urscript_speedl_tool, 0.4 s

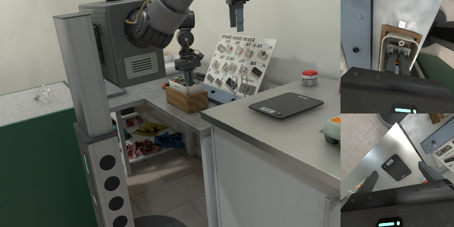R 209 169 1192, 0 100 0, -2 0 100, 110. L 38 448 1508, 0 100 -1, -88 0 -47, 9. Base. Camera 568, -4 36 93, 99 12 0

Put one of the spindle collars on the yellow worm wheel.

speedl(in_tool([0.000, 0.000, 0.000, 0.00, 0.00, 0.00]), a=5) # right
rq_move(0) # right
speedl(in_tool([-0.003, -0.006, -0.087, 0.00, 0.00, -0.01]), a=5) # left
rq_move(233) # left
set_base([0.000, 0.000, 0.000])
